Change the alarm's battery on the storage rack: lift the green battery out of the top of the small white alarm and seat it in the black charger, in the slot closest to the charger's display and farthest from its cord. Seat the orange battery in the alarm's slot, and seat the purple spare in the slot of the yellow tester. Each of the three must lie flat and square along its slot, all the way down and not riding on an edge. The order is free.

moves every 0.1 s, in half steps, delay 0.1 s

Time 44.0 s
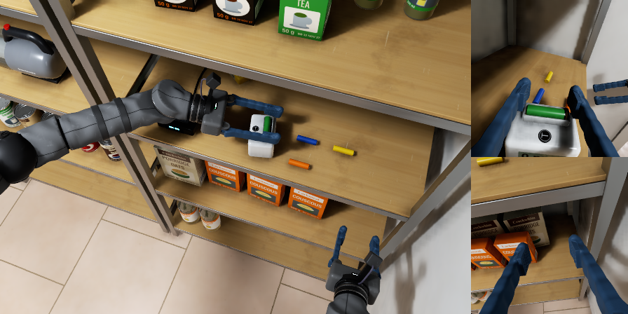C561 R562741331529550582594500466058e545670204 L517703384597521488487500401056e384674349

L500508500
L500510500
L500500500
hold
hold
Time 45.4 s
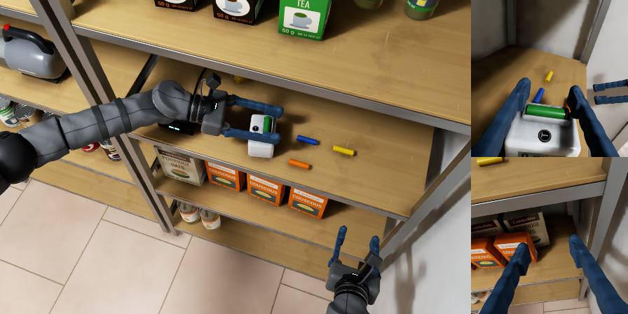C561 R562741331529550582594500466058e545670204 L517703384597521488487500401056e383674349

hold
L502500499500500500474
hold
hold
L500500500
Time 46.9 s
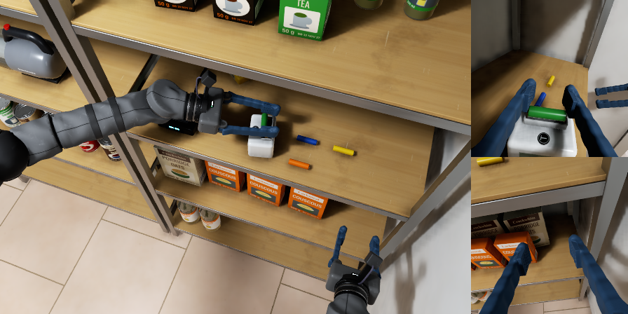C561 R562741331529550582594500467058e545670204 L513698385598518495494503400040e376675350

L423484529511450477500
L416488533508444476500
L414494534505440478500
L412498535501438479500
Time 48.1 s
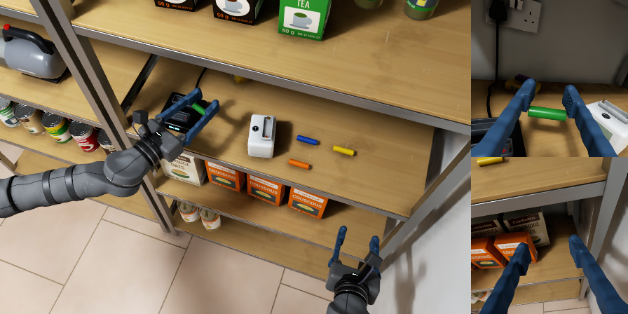C561 R562741331529550582594500467058e545670204 L472698402559504580580494441040e352699331

L417524535475444517500
L429526528477456520500
L448526521479470521500
L463524516485482519500
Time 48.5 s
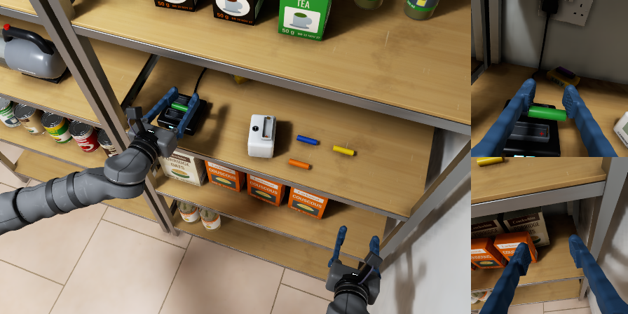C561 R562741331529550582594500466058e545670204 L460702407536519591593496464040e357703326

L480520510488492512500
L489516505
hold
L498506501
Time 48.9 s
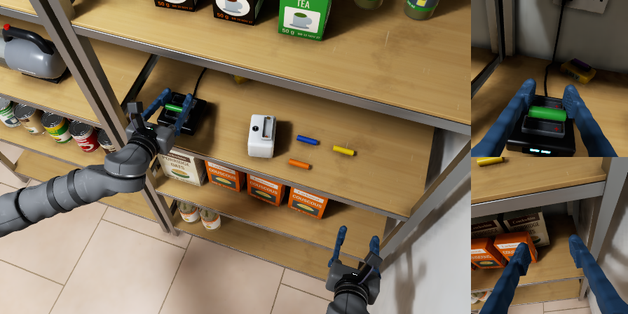C561 R562741331529550582594500466058e545670204 L457705408531526591595500468040e358704326

hold
hold
hold
hold
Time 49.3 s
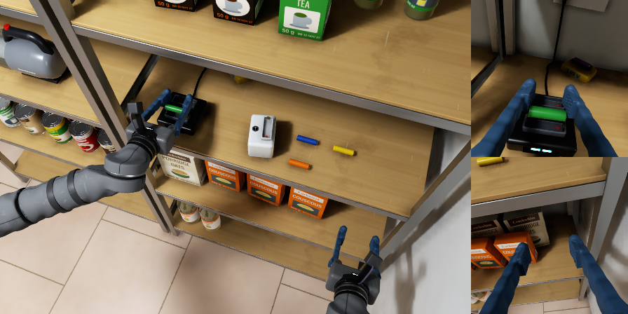C561 R562741331529550582594500466058e545670204 L457705408531526591595500468040e357704326

L500504500
L503508501
L503512501
L503514501501502502500
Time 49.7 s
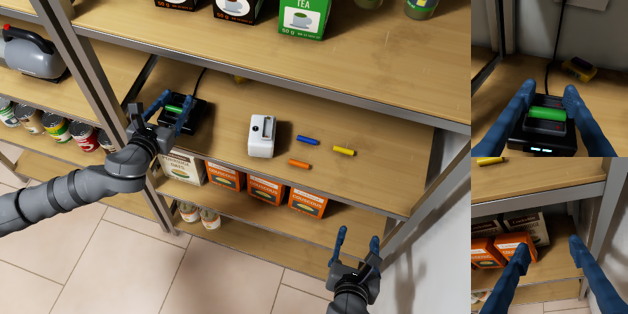C561 R562741331529550582594500466058e545670204 L457706408531526591595500468040e358704326

L502514499
L500514500500502500500
L500514500
L500514500
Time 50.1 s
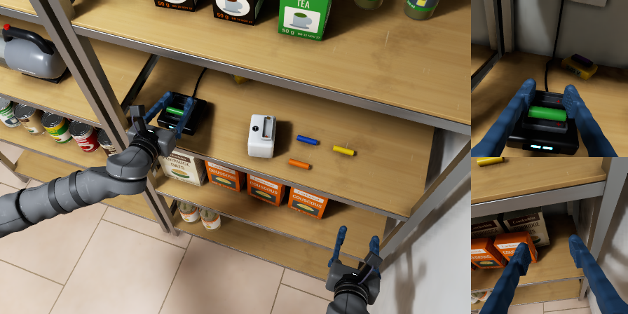C561 R562741331529550582594500466058e545670204 L457708408532526591594500467040e357704325

L500514500
L500514500
L500512500
L500510500
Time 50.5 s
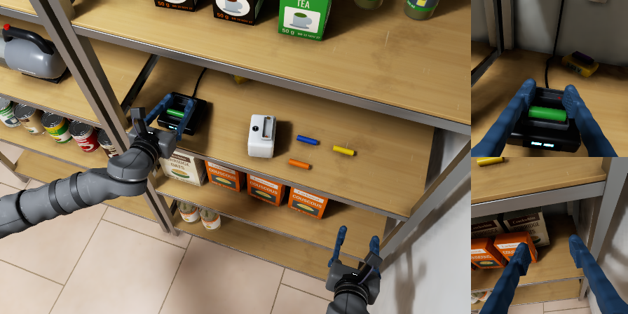C561 R562741331529550582594500466058e545670204 L457710408532526591594500467040e357704325

L500508500
L500508500
L500508500
L500508500
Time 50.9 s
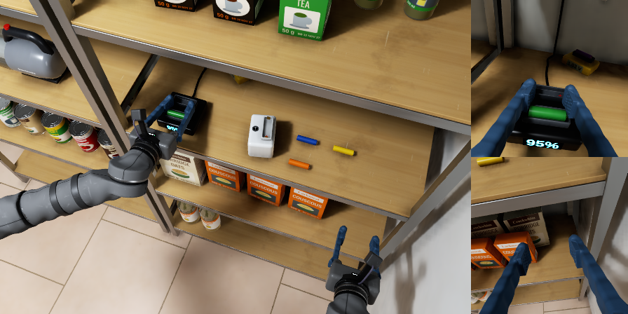C561 R562741331529550582594500466058e545670204 L457711408532526591594500467040e357704325

L500500500
hold
hold
hold
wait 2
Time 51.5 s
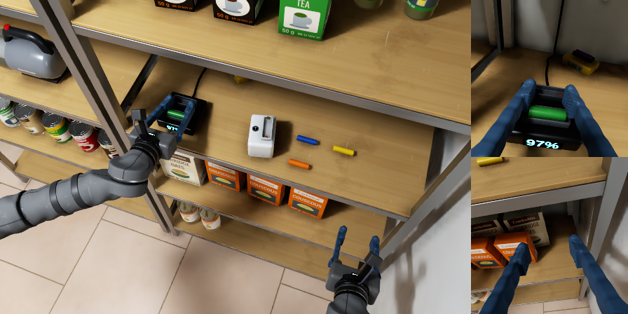C561 R562741331529550582594500466058e545670204 L457711408532526591594500467040e357704325

L500500500500500500516
hold
hold
hold
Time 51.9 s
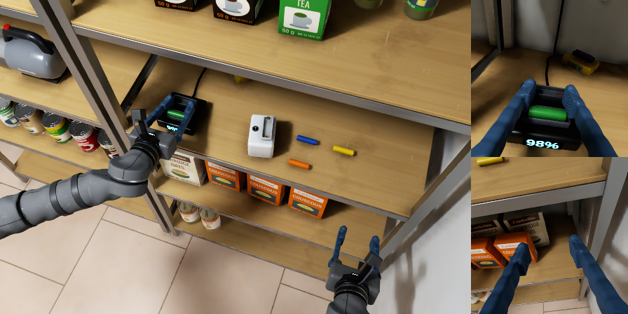C561 R562741331529550582594500466058e545670204 L457711408532526591594500467049e357704325

hold
hold
hold
hold
